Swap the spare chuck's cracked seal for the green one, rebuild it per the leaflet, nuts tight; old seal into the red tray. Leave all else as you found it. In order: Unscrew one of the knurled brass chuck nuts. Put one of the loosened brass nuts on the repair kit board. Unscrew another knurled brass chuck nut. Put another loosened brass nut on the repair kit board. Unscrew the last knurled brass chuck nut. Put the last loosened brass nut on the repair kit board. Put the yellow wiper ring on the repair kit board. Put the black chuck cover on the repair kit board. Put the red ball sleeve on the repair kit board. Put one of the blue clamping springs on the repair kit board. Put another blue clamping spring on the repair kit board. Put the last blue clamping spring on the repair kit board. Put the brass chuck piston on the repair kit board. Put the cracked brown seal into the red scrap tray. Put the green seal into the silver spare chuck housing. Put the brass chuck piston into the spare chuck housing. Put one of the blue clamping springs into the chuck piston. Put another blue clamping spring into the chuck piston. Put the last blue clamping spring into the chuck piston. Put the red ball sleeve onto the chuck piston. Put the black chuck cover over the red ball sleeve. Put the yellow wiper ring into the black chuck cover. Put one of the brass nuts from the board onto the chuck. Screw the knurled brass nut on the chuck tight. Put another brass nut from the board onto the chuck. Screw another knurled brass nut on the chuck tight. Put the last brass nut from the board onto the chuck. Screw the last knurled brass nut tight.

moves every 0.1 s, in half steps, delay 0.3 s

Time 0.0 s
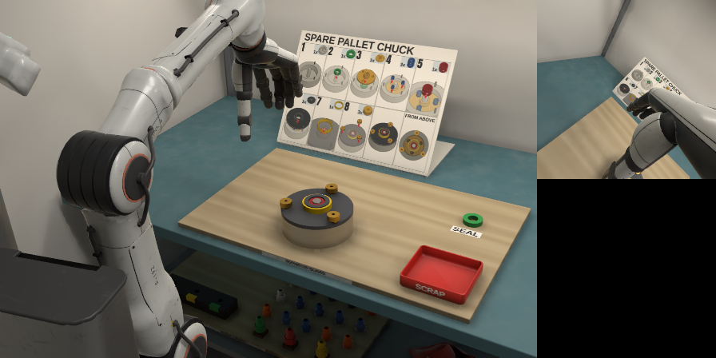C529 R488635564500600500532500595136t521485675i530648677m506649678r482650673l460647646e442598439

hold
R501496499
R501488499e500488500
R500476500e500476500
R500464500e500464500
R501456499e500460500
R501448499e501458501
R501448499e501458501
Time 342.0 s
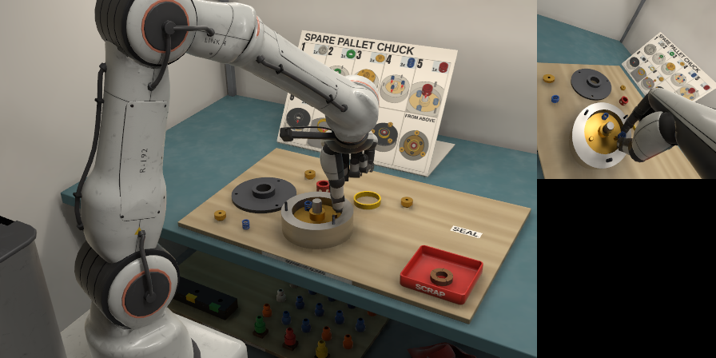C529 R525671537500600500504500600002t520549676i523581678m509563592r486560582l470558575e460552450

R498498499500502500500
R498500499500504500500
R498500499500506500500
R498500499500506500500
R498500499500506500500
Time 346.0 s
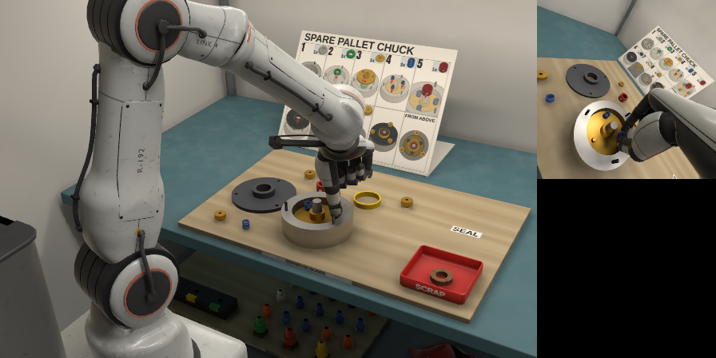C529 R525674538505600500511499599002t522549677i522582679m509562596r486559586l469557578e458551450

hold
R498496499500500496500
R498498499501498494500
R496498498500498496500
R497500496499500497500
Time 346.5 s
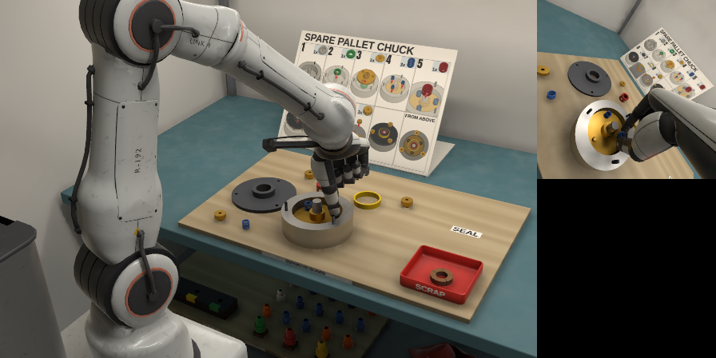C529 R524674538510599499510500600002t522549677i522582679m509562596r486559586l469557578e456551449

hold
R500498500
R500498500
hold
hold
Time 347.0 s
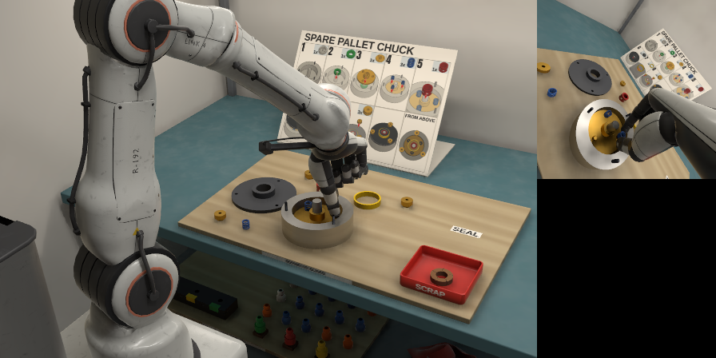C529 R524674537514599499509500600002t522549677i522582679m509562596r486559586l469557578e455550448

hold
R498500499
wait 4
R501502498
R501504498
R500506500
R500506500
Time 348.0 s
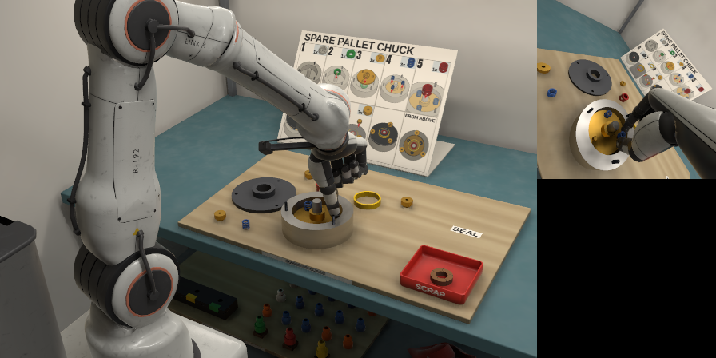C529 R524674538514599499509499600002t522549677i522582679m509562596r486559586l469557578e455550448

R498506499
R499504497
R499504497
R501504498
R500498500
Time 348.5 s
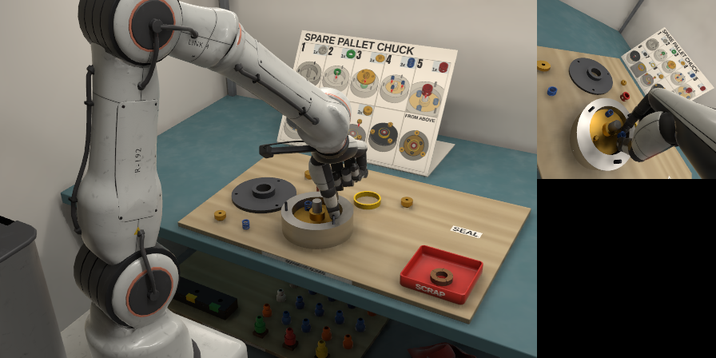C529 R524676538514599499509500600002t522549677i522582679m509562596r486559586l469557578e456551449

Rt500505499
Rr500500499l501500499
hold
hold
hold
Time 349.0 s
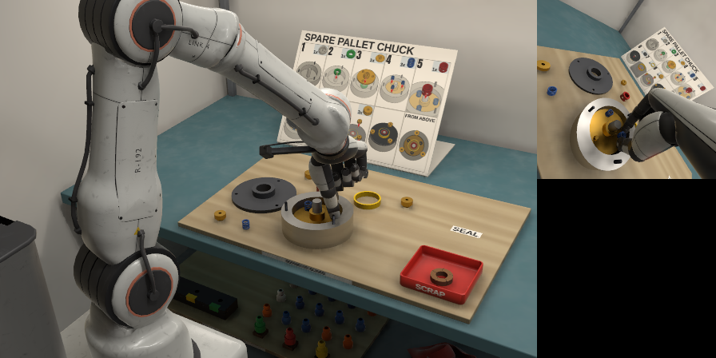C529 R524676538514599499509499600002t521549677i522582679m509562596r486559586l469557578e456551449

hold
R499496497t500502500i500498500
R499488497498500499500t500499500i500501500
R498476499
R500456500t500498500i500502500
R498442499500498500500t500501500i500499500
R487446499501494503500t500499500i500502500
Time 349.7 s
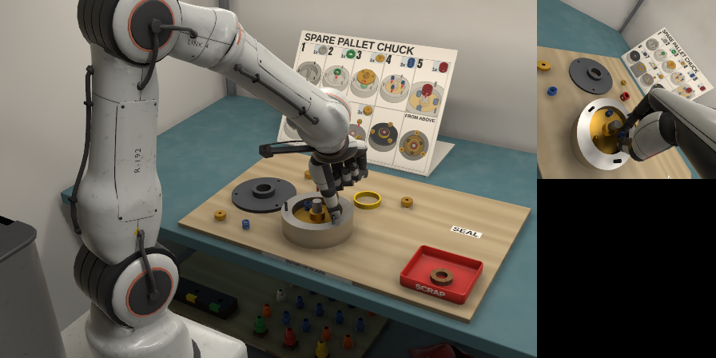C529 R524675537514599499509500600002t521549677i522583679m509562596r486559585l470557577e456551448

R470462501500488504500t500493499i499508499m500500503r500499503l500499502
R460480503500484504500t500488499i499513499m500499505r500498504l501498503
R452490503500482504500t500490500i499512500m500498505r500498504l501498504
R447498505499480506500m499499504r500500503l500500502
R444498506499478506500m499500503r500500503l500500502
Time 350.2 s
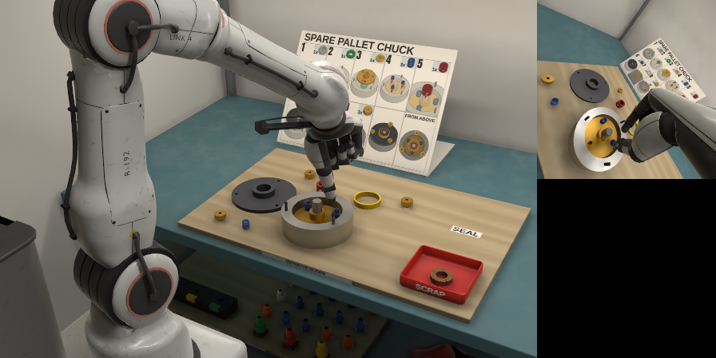C529 R521663538513599500504500600007t521546677i522585679m510562597r486558586l470557578e450549443

R433498506501472507500m499501503r500500503l500500502
R418500507500468509500m500501502r500500503l501500503
R410502510497464510500
R410504510497464510500
R415518510497466510500
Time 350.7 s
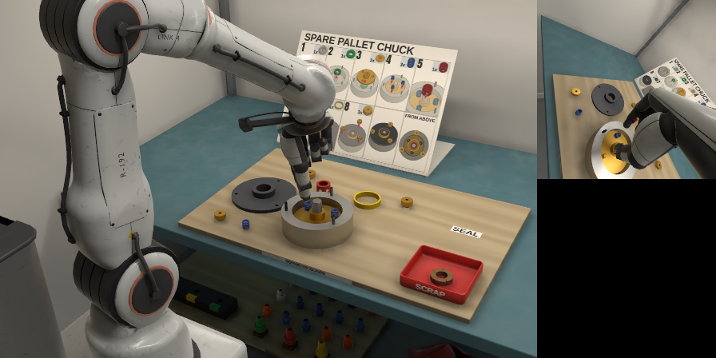C529 R506662539509600502484500599022t521536677i522597679m509561604r486557592l470555582e447549441

R423536508497470510500
R444558506498478508500
R469566503499488506500
R487556499500494504500
R496536498
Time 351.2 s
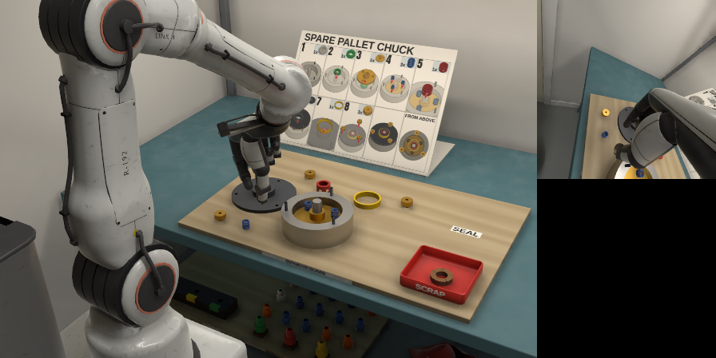C529 R482666542503600500454501589023t521536677i522598679m509562605r486557594l470555584e448549443

R501514498
R501504498
hold
hold
R502504496
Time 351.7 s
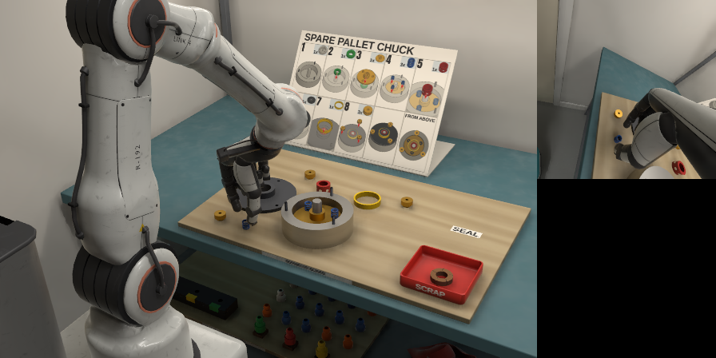C529 R478678542500600499448501586023t521536677i522598679m509562605r486557594l470555584e452550450

R503508495
R502512496
R501516498
R499516497
R499514497
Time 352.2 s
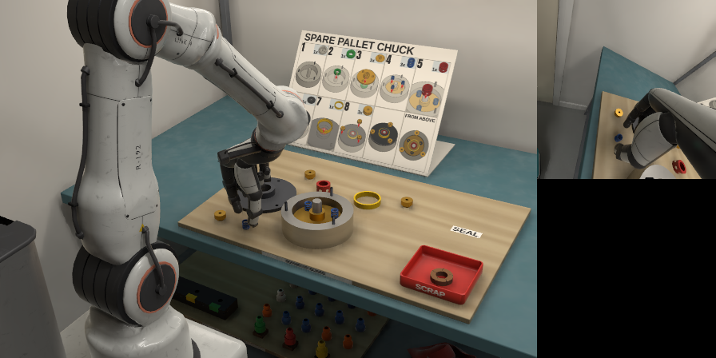C529 R478679542500600500448500586023t521536677i522598679m509562605r486557594l470555584e453550451

R501510498
R501506498
hold
Ri500499500
Ri500499499
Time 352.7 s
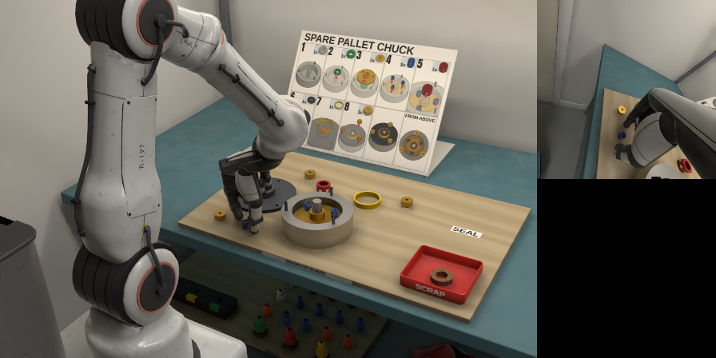C529 R478683542500600500448500586023t521536677i522598679m509562605r486557594l470555584e455551453

Rt501506500i500493500
Rt500512500i500487500
Rt500512500
Rt500511500
Rt500504500i501494500
Rt500500499i500497499
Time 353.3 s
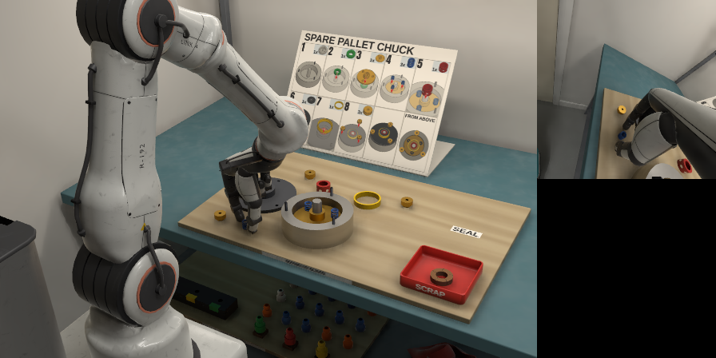C529 R478683542500600500448500586010t521544677i522589679m509562605r486557594l470555584e455551453

Rt500503498i501494498m500500499r499500499l500501499
Rt501507497i501493497m500499495r500500496l501500496
Rl501501496
Ri501495499m500500495r500500496l501501496
Rt501504499i501497499m500500495r500500496l501501496
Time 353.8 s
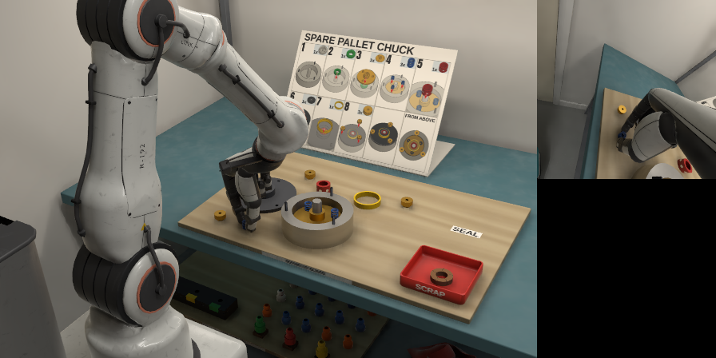C529 R478684542500600500448500586002t521549676i522582678m509562605r486557593l470556584e455551453

Rt500502500i500498500r500500496l500501497
Rm500501497r500501497
Rr499502498
Rt501504499r499502500
hold
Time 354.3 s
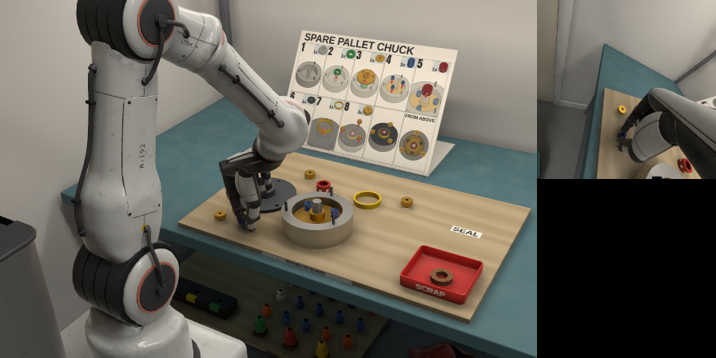C529 R478684542500600500448500586002t521549676i523583678m509562597r486557586l470557577e455551453

hold
Ri501496499m500500501l500500501
hold
hold
R498490499
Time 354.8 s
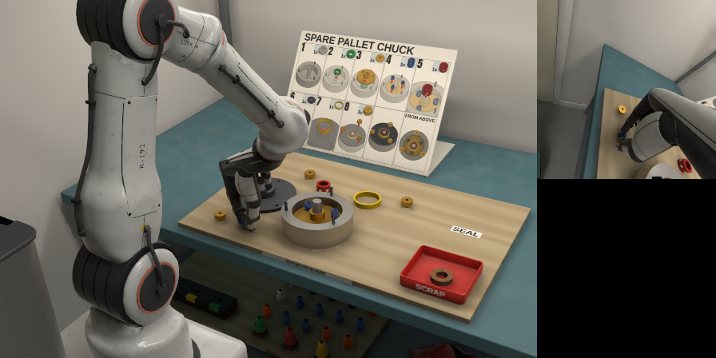C529 R478683542500600500448500586002t522549676i522583678m509563596r486559586l470557577e455551453

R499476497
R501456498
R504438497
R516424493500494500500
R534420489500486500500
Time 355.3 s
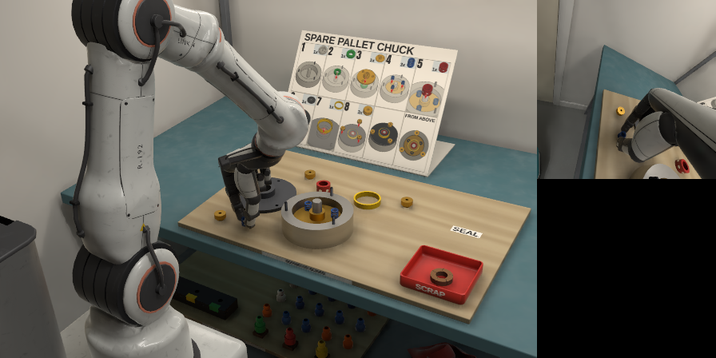C529 R478680542500600500448500586002t522549676i523583678m509563596r486559586l469557578e454551452

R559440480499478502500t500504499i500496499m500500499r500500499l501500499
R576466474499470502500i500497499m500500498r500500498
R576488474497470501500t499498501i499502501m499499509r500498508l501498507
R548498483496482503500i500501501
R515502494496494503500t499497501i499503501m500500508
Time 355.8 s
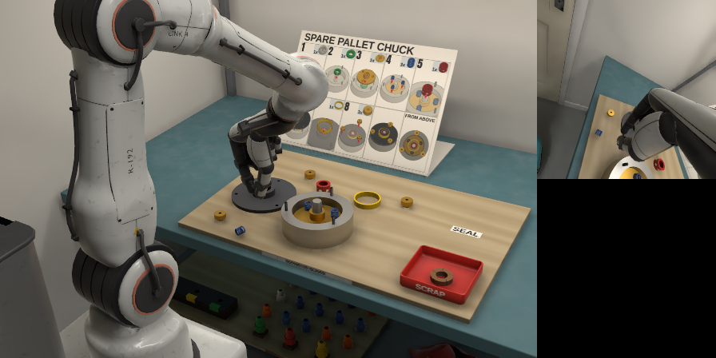C529 R487663539501600501438499579000t522553675i523578677m509563596r486559586l469557578e450550446

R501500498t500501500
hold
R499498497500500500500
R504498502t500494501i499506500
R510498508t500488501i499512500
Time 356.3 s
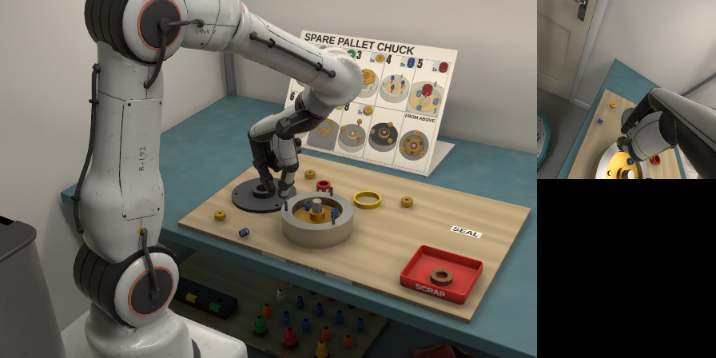C529 R495662536499600500429499571000t521551676i523581678m509562605r486557594l470555585e457551451

R518498517498500499500t500485500i499515500
R528496527
R530494528
R522496522
R512498511
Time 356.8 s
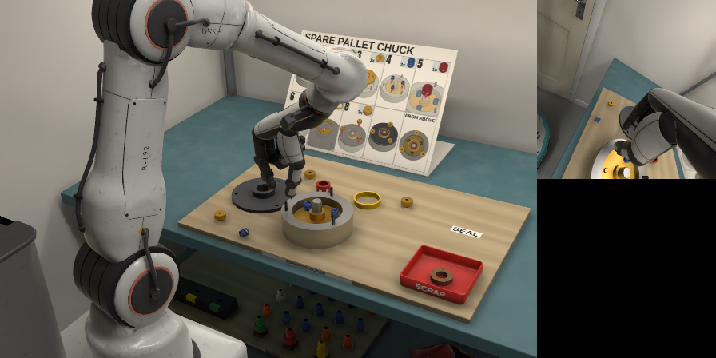C529 R498661539500600500429500571017t521539677i522594678m509562605r486557594l470555585e459552453

hold
hold
hold
hold
hold
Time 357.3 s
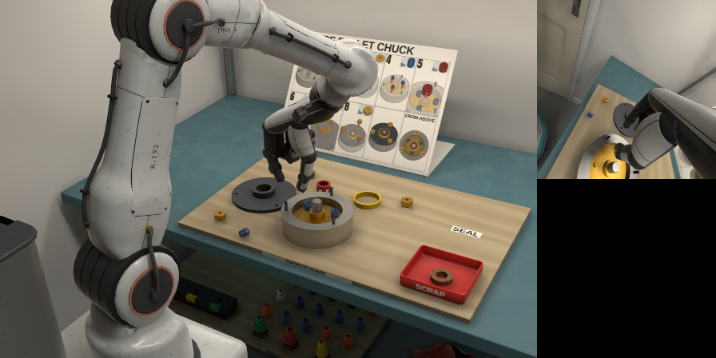C529 R502661543500600499429500571022t521536676i522596678m509562605r486557594l470555585e464554457

Rt500495502i499508502
Rt500479503i499525503
Rt500462501i499540500
Rt501458498i501538497
Rt500469496i501526495
hold
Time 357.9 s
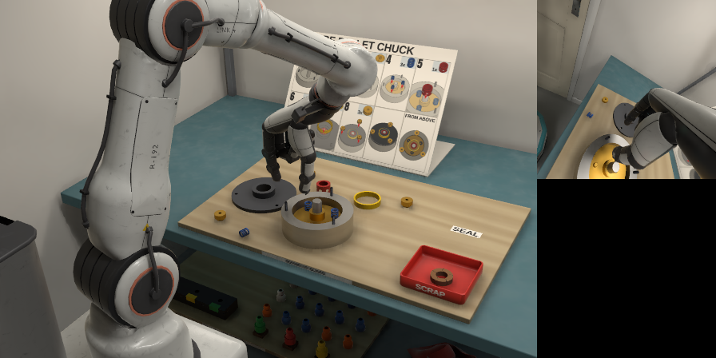C529 R502661543500600500429500571044t521523679i521614681m509562605r486557594l470555585e463554457

hold
hold
hold
R499498497500508500500t500503501i500490502
R497498496499518502500t500509502i500484502
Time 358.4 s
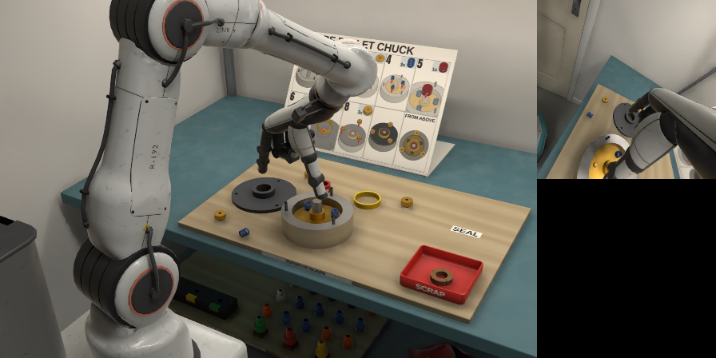C529 R502661543500600500429500571099t521485675i521648676m509562605r486557594l470555585e463554457

R491498495498532504500t500511501i500484501
R489498494497546505500t500512500i500488500
R486498492496560507500t500510500i500489500
R484500491497568510500t500511500i500488500
R482500490499570511500t500512500i500488500
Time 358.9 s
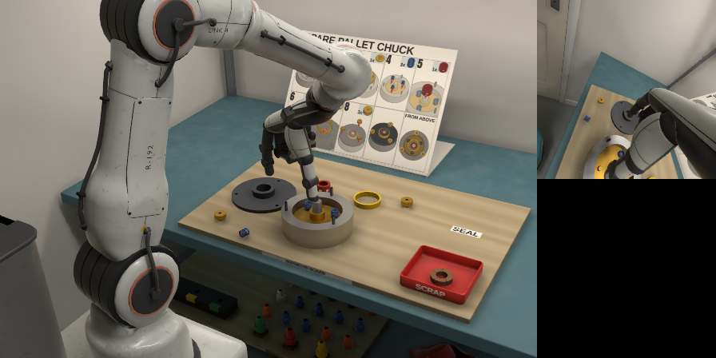C529 R501661543497600498443500582080t521495677i522630678m509562605r486557594l470555585e461552455

R483498489500572509500t500511500i500488494
R482498488502570508500t500510500i500488486
R482500488504568509500t501510499i502488479
R483500489503560506500t500510495i502490485
R487498491502552505500t500510489i502490493
